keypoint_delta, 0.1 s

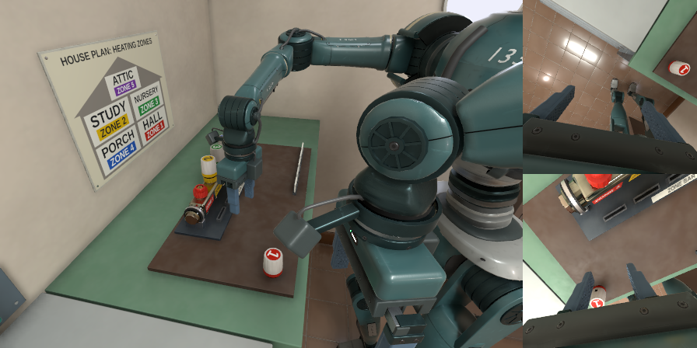R -44 391 492, 0 100 0, 46 0 89, 54. L 106 284 175, 0 100 0, -7 0 100, 110. Base. Camera 520, 0 54 84, 100 0 0

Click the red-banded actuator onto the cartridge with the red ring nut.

R529509457509500495489500504 L500500500 B500500500
